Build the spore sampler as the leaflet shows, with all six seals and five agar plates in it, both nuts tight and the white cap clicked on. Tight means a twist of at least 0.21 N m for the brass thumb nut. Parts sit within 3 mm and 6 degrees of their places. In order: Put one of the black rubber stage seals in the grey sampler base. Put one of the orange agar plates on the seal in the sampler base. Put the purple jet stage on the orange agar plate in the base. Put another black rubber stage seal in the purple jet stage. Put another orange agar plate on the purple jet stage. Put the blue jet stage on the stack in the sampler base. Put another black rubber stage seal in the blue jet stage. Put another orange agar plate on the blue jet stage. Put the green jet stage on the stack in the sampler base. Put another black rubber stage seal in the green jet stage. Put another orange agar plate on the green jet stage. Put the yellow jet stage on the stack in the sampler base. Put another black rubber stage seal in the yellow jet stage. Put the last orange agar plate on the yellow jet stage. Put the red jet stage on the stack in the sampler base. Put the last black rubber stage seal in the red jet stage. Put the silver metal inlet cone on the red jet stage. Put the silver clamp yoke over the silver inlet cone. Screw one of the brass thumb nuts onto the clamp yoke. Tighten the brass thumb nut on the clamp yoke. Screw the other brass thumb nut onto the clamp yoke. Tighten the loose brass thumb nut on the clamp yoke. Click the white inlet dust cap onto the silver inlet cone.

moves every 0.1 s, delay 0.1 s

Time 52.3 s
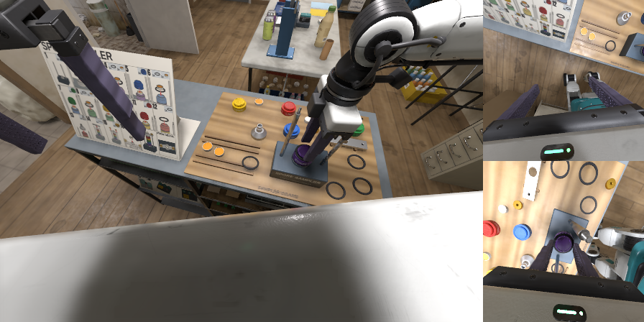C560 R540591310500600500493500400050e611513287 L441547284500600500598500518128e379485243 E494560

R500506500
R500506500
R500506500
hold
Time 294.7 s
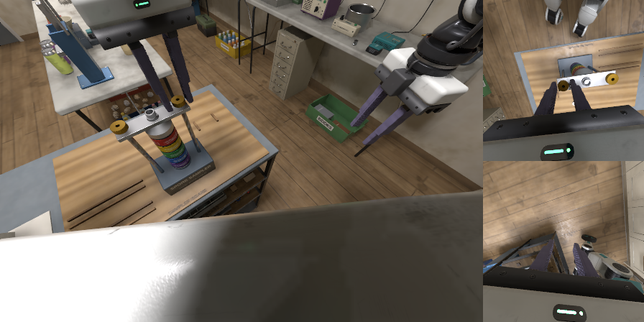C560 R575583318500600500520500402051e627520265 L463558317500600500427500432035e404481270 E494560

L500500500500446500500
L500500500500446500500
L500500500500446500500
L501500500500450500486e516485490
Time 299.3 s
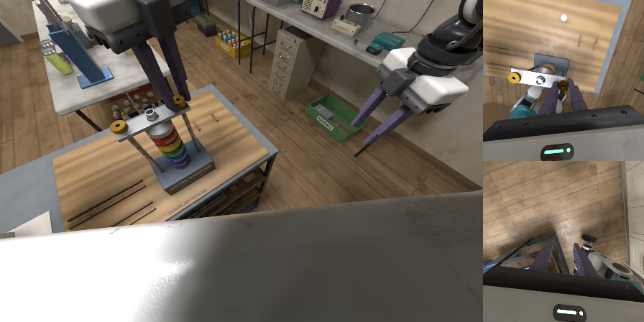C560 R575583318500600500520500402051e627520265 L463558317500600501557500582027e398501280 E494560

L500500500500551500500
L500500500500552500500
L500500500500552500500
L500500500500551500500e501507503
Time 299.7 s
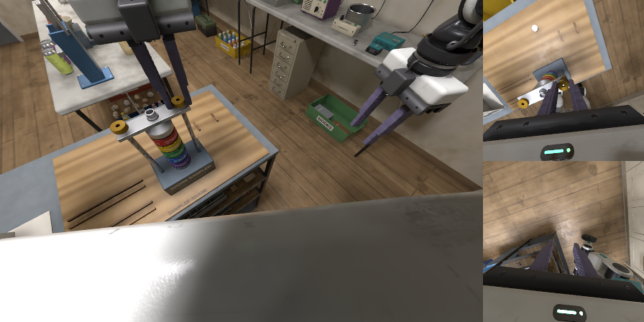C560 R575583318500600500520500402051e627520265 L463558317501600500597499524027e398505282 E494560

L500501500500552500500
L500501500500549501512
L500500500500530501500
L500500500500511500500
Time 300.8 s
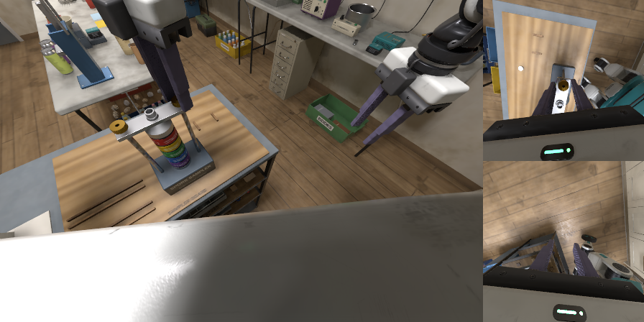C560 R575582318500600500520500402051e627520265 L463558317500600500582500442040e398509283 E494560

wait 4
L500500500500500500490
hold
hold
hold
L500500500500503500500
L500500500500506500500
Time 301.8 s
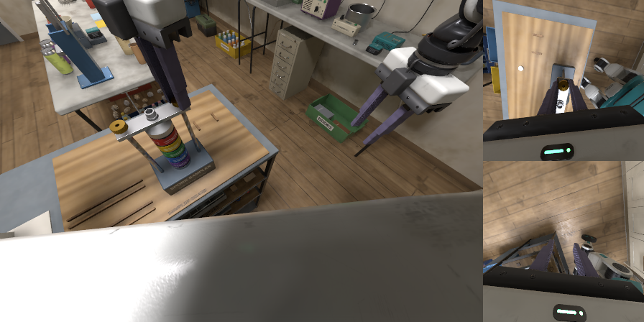C560 R575582318500600500520500402051e627520265 L463558317500600500581500442027e398509283 E494560

L500500500500507500500
L500500500500507500500
L500500500500505500500
L500500500500500500500
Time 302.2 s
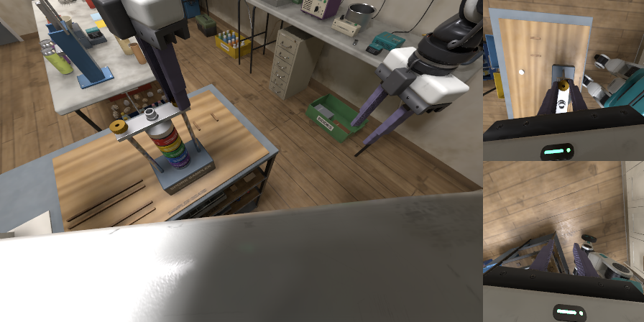C560 R575582318500600500520500402051e627520265 L463558317500600500576500434027e398509284 E494560

hold
hold
hold
hold
L500500500500499500513
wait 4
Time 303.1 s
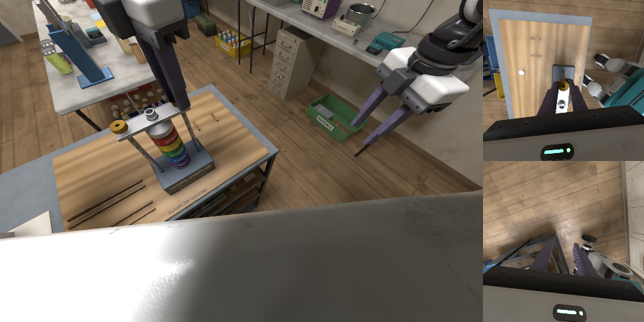C560 R575582318500600500520500402051e627520265 L463558317500600500576500435037e398509284 E494560

hold
L500491500
L498482502500498500500
L493481507500491500500e501487496
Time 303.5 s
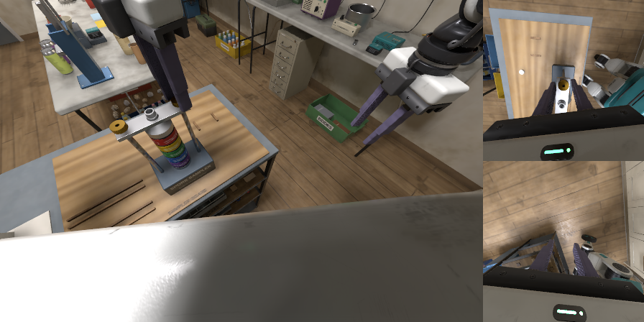C560 R575582318500600500520500402051e627520265 L463557317500600500576500435040e398508284 E494560

L486486514500483500500e498483492
L478495522500474500500e495489492
L472505527500467500500e493499495
L470517529500465500500e491507497
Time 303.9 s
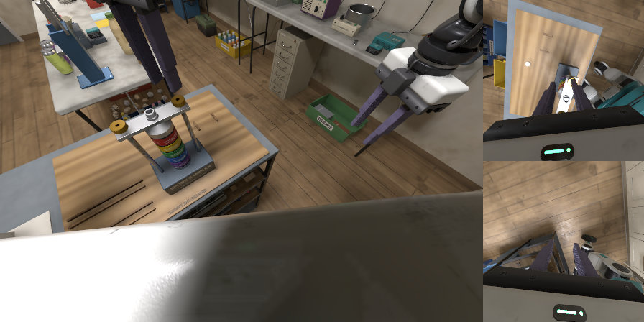C560 R575582318500600500520500402051e627520265 L457550323500600500590500456040e398503281 E494560

L471527528500465500500
L473534526501467501500
L476537524501468501500
L478539522500468500500
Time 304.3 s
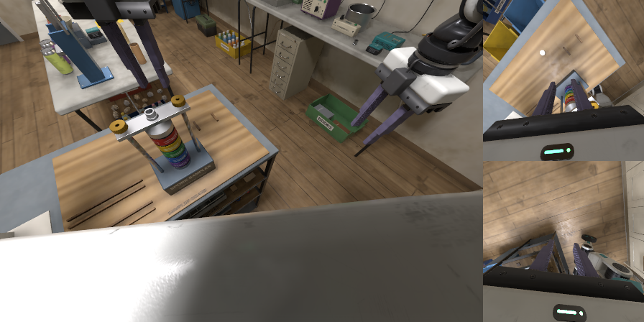C560 R575582318500600500520500402051e627520265 L444561335500600500600500508040e394508281 E494560

L478539522501467500500
L479540521501466500500
L480541520501466500500
L481541520501465500500
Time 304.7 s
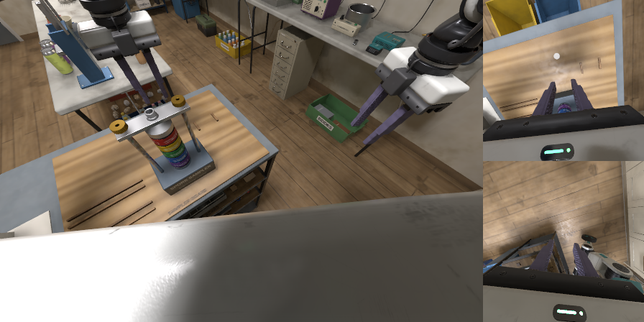C560 R575582318500600500520500402051e627520265 L435576344500600500586500551040e393516282 E494560

L481541519500465501500
L483540517500468500500
L485537515501472500500
L490528510501482500500
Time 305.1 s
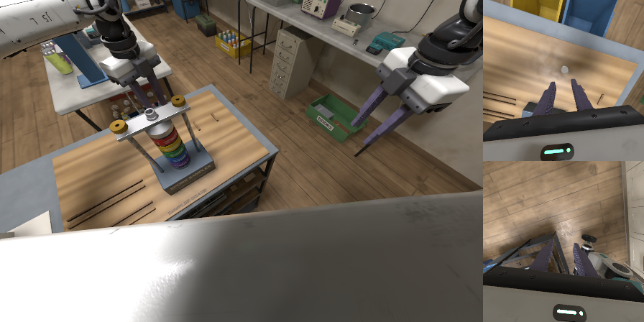C560 R575582318500600500520500402051e627520265 L425597353500600499543501590040e395525285 E494560

L496518505501492500500
L499509502501497501500
hold
hold
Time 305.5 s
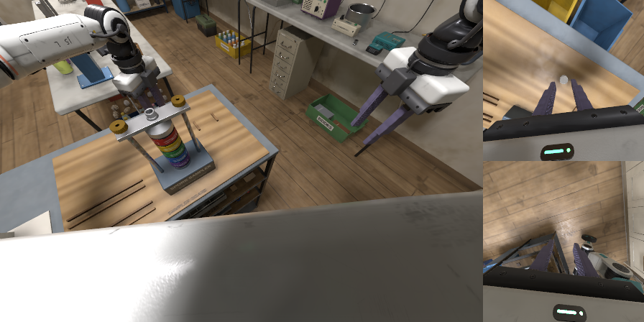C560 R575582318500600500520500402051e627520265 L423606356500600500526500597040e396529286 E494560

hold
hold
L500506500
L500513500
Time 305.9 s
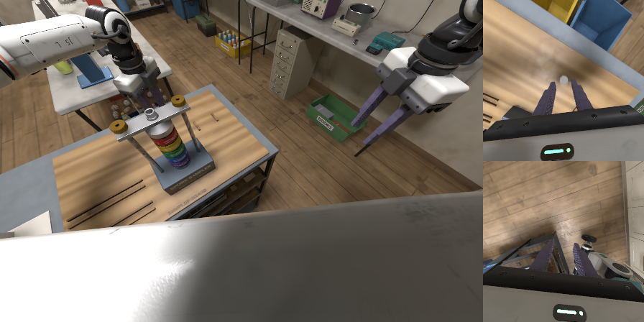C560 R575582318500600500520500402051e627520265 L423606356500600500526500597040e396529286 E494560

L500519501
L500520501
L500516500
L500510500
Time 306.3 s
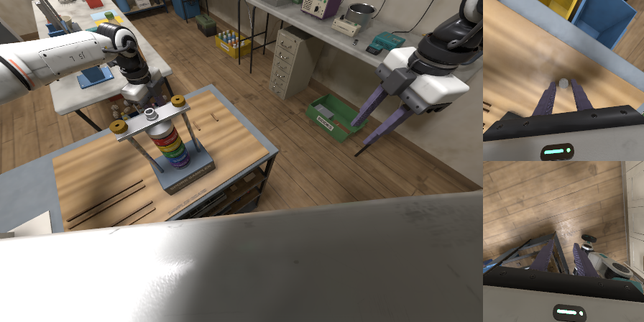C560 R575582318500600500520500402051e627520265 L422614356499600500526500597040e397533287 E494560

hold
L500501500
hold
L500500500500500500479
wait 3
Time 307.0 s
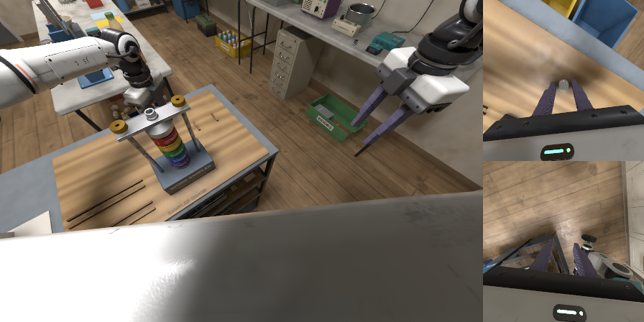C560 R575582318500600500520500402051e627520265 L423616356499600500526500597040e397534287 E494560

hold
hold
hold
L500500501500500499492
hold
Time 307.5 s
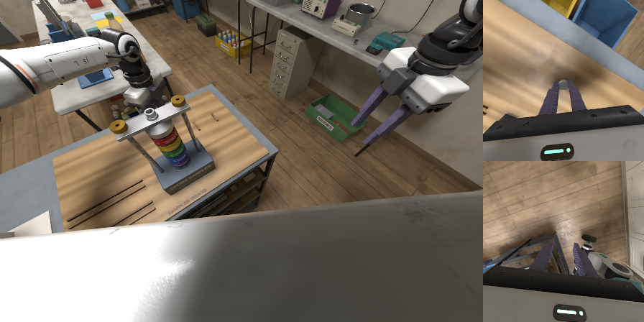C560 R575582318500600500520500402051e627520265 L423616356500600500526500597024e397534287 E494560

L500500500500500500500
hold
L500494499
L501485498
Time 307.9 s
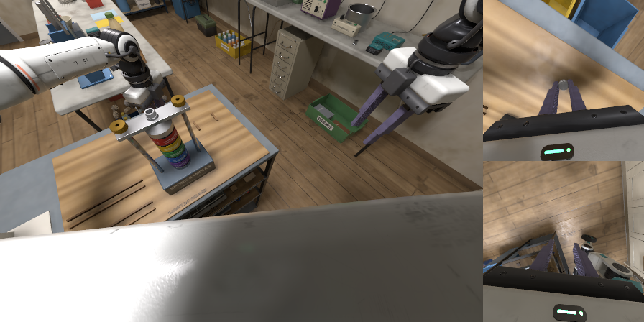C560 R575582318500600500520500402051e627520265 L423616356500600500526500597024e397534287 E494560

L504473494
L507462488
L509456483
L510454481
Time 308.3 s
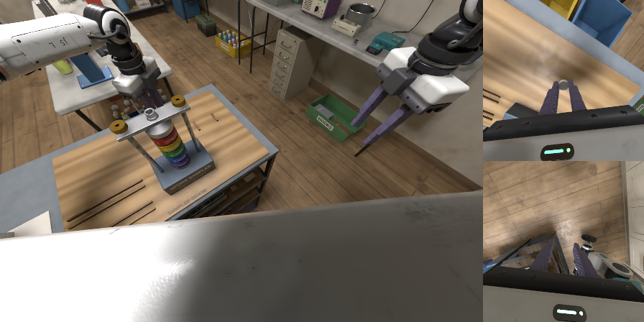C560 R575582318500600500520500402051e627520265 L425602352500600501526499597024e394528285 E494560

L511454481
L511454480
L512453479e496476492
L512453479e498475492
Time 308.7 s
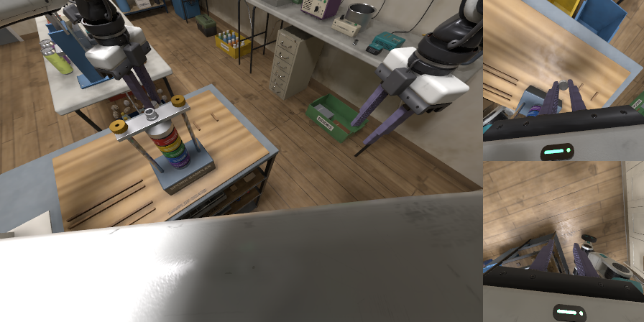C560 R575582318500600500520500402051e627520265 L429584345500600501526499597024e390519280 E494560

L512454479
L512455479
L512455479
L513455479
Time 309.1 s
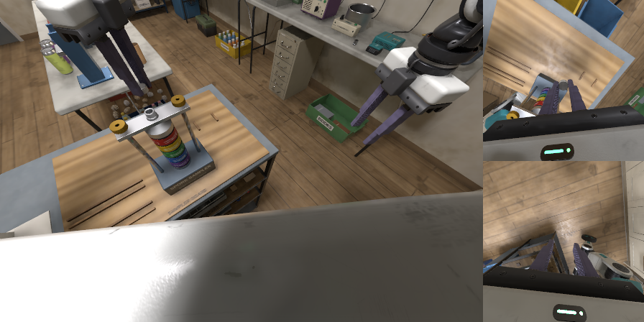C560 R575582318500600500520500402051e627520265 L435561334500600501526499597024e389509277 E494560

L514456476e505477493
L516459473e506470488
L518465469e505468484
L520473465e504472484
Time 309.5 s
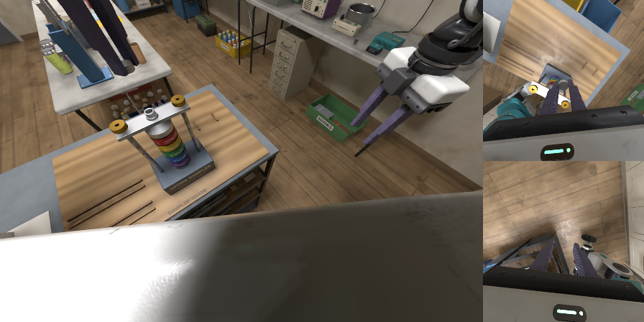C560 R575582318500600500520500402051e627520265 L442542323500600501526499597024e391498273 E494560

L519484466e501482488
L516497472e499492493
L511507481
L505513491
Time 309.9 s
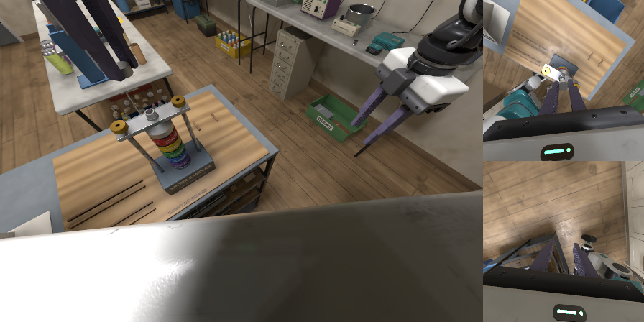C560 R575583318500600500520500402051e627520265 L450537310500600500526500597024e391489267 E494560

L502512497
hold
hold
hold
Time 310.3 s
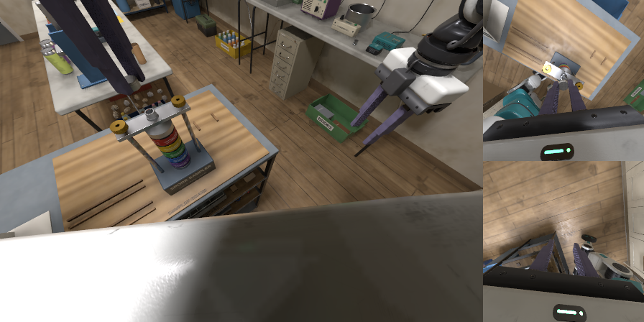C560 R575583318500600500520500402051e627520265 L451541308500600500526500597024e390491267 E494560

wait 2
L500510500
L500520500
L500526501
L501527501
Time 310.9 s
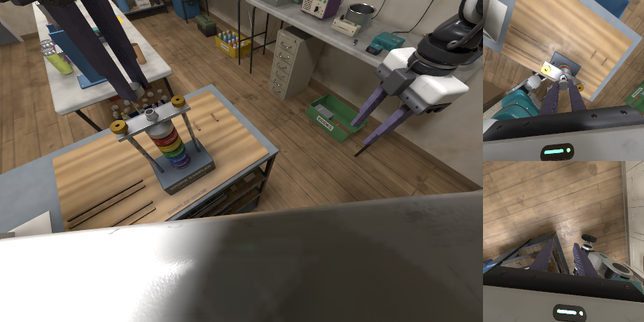C560 R575583318500600500520500402051e627520265 L451545308500600500526500597024e389492268 E494560

L500521500
L500513499
L500509500
L500508500
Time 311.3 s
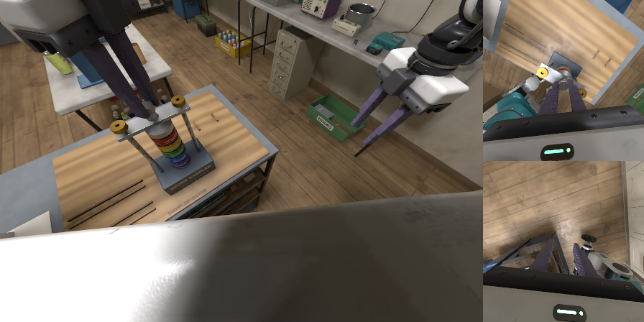C560 R575583318500600500520500402051e627520265 L451554308500600500526500597024e387496269 E494560

L500508500
L500507500
L500507500
hold
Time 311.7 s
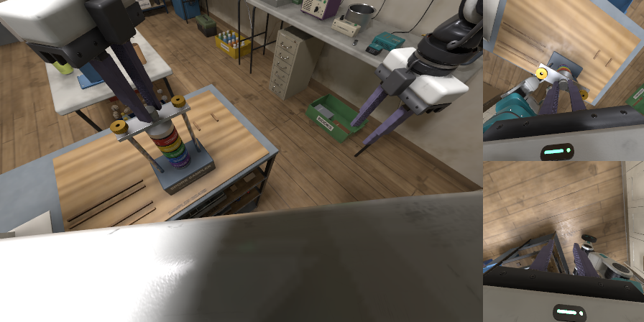C560 R575583318500600500520500402051e627520265 L451557308500600500526500597024e387497269 E494560

hold
L500504500
L500501500e501497498
L500499501
L500496501
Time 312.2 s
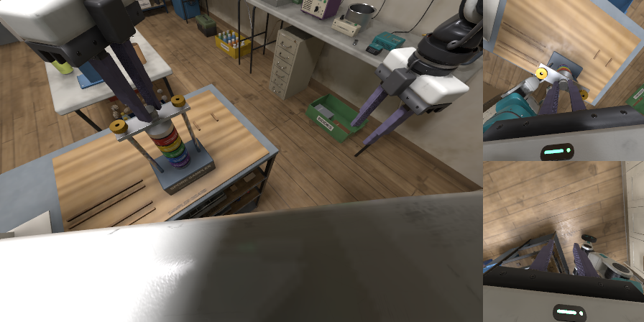C560 R575582318500600500520500402051e627520265 L451556308500600500526500597024e387496269 E494560

L500496500
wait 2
L500499500
L500500500500500500513
hold
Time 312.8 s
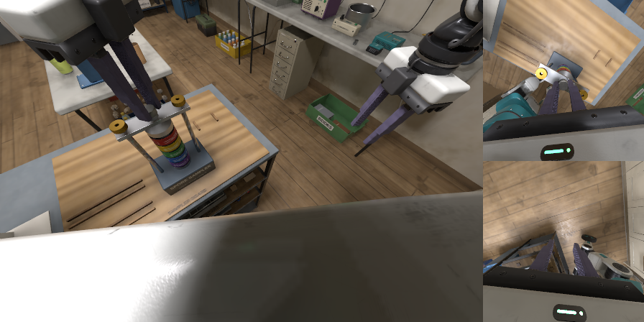C560 R575582318500600500520500402051e627520265 L451556308500600500526500597024e387496269 E494560

hold
hold
hold
hold
L500492499
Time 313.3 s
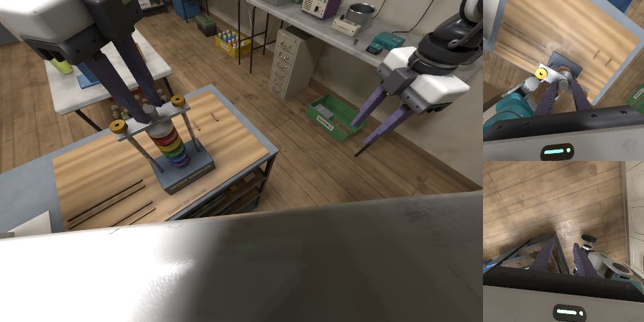C560 R575582318500600500520500402051e627520265 L451556308500600500526500597037e387496269 E494560

L497484498
L487480492
L475481486
L465487480
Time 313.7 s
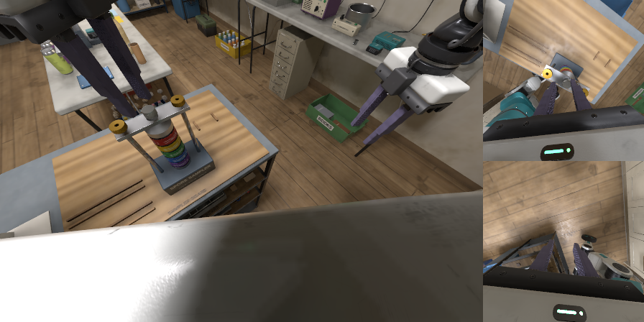C560 R575582318500600500520500402051e627520265 L447549306500600500526500597037e386495266 E494560

L460494476e472509468
L461498477
L466499480
L476499486
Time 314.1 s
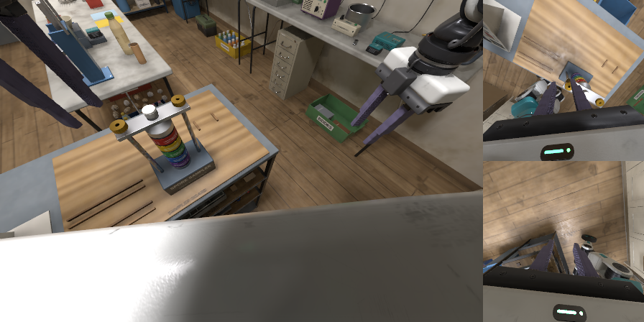C560 R575582318500600500520500402051e627520265 L431546296501600500526499597037e374499253 E494560

L486500492
L494500497
hold
hold
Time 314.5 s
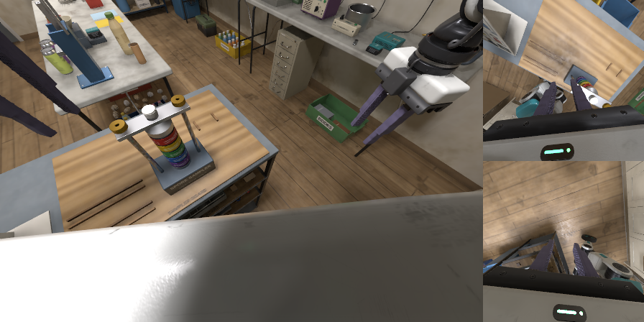C560 R575582318500600500520500402051e627520265 L425546293501600500526500597037e370503247 E494560

hold
hold
hold
hold
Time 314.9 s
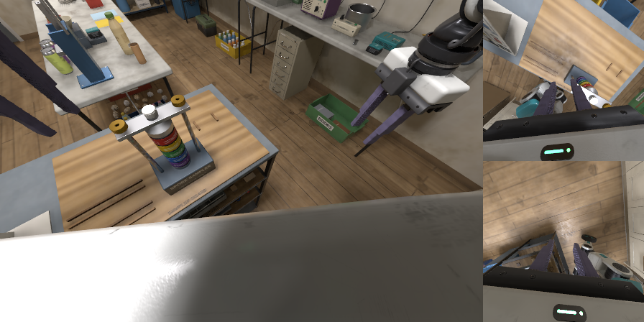C560 R575582318500600500520500402051e627520265 L425546293500600500526500597037e370502247 E494560

hold
hold
hold
hold
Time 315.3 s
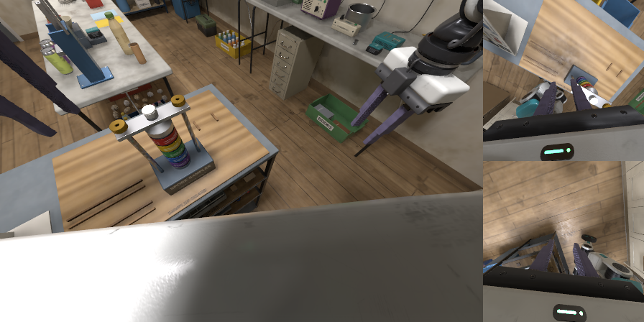C560 R575582318500600500520500402051e627520265 L425546293500600500526500597037e370502247 E494560

done
